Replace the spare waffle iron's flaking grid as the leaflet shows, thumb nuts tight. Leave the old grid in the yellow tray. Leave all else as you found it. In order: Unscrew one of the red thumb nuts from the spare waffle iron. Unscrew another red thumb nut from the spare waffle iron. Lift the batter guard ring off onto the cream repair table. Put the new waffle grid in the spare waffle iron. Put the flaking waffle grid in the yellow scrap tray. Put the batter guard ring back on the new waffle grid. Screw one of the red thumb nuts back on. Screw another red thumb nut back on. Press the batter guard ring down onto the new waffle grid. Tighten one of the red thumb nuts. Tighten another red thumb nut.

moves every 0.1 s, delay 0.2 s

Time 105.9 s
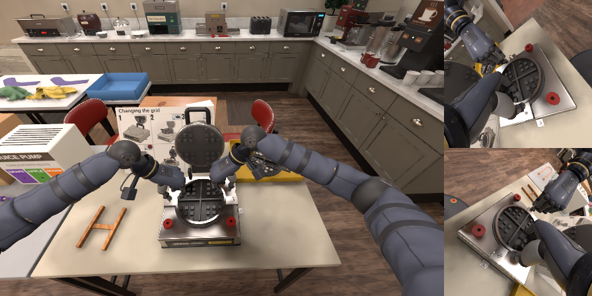C544 R505633333511599502403511480006t515532624i516563625m506543569r490540563l478539556e591592302 L464632325490599498403490480006t515468624i515437626m507457569r490459562l478461556e387590271

Rm500500502r500500502 Lm500499504r500500502
Rm500500502l501500502 Lt500505501i500494501m499499507
Rm500500502 Lt500518503i499480502m499496522r500501501
Rm500501502 Lt500533502i505467501m498477543r500501501l501500501
Lt500537498i505466498m499446546
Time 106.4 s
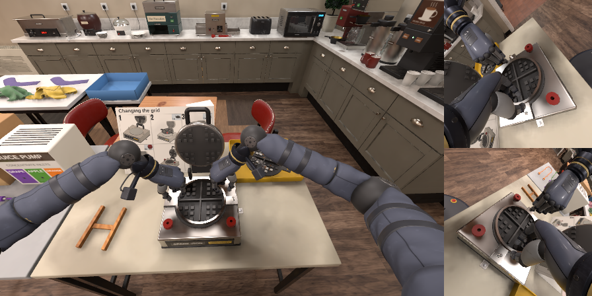C544 R505633333511599502403511480006t515531624i516563625m507542572r490540566l479539559e591592302 L464632325490599498403490480011t515471624i515434626m506457576r490459565l478461558e387590271

Lt500527496i506476496m500449530
Li505488497m502459509l500500501
Lm502481500
hold
